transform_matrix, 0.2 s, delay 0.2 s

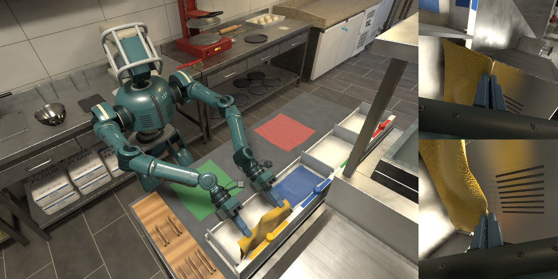R 791 -81 145, 87 0 -50, 50 -1 87, 2. L 794 83 142, 86 -2 -50, 51 0 86, 2. Base. Camera 1037 -361 876, -62 44 -65, 64 76 -9
right matrix: 0.004 0.501 0.866 0.791 1.000 -0.012 0.002 -0.081 0.011 0.866 -0.501 0.145; gripper: 0.002
left matrix: 0.016 0.505 0.863 0.794 1.000 -0.001 -0.017 0.083 -0.008 0.863 -0.505 0.142; gripper: 0.002
base: 0.000 0.000 0.000

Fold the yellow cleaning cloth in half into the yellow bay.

right matrix: 0.004 0.509 0.861 0.789 1.000 -0.012 0.002 -0.082 0.011 0.861 -0.509 0.128; gripper: 0.005
left matrix: 0.016 0.513 0.858 0.791 1.000 -0.002 -0.017 0.082 -0.007 0.858 -0.513 0.125; gripper: 0.004
